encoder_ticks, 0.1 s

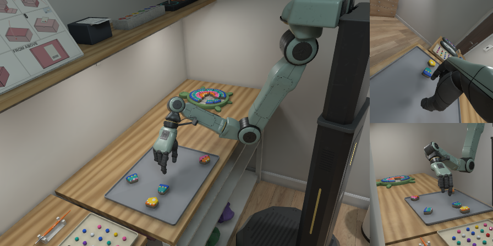R joints -34 19 102 37 -100 -54, 433 399 70, 1 5 -100, -21 98 5, 42, tips 20 14 149, 20 98 150, 8 52 89, -14 49 80. Torso joints 626. Base. Camera -294 1056 893, 57 -62 -53, -77 -63 -9
1656,2263,3213,2465,908,1430,42,20,14,149,20,98,150,8,52,89,-14,49,80,626,0,0,2048

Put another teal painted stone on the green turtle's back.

1594,2339,3094,2486,881,1338,42,20,14,149,20,97,150,8,53,89,-14,49,80,626,0,0,2048
